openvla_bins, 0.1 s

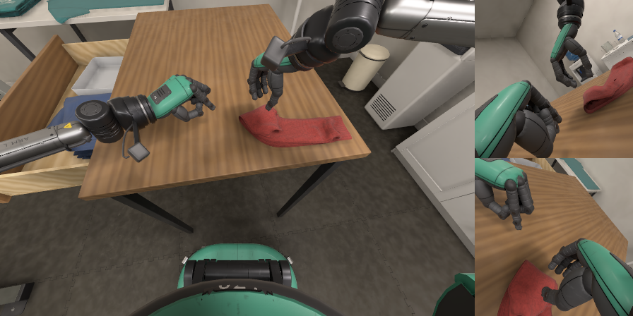R 61 -141 399, -2 49 87, -57 -72 40, 30, tips 15 24 124, 21 69 125, 4 69 126, -13 69 122, -28 71 110. L -68 -128 417, 58 1 81, -57 72 40, 0, tips 21 -44 81, 17 -48 125, 6 -44 74, -10 -40 66, -22 -39 60. Base. Head 0 46. Camera 1184, 0 -51 -86

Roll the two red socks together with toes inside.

125 125 131 124 130 127 80 128 128 128 128 128 128 128 128 128 128 128 128 128 128 128 128 128 128 128 128 128 0 128 128 128 128 128 128 128 128 128 128 128 128 128 128 128 128 128 128 128 128
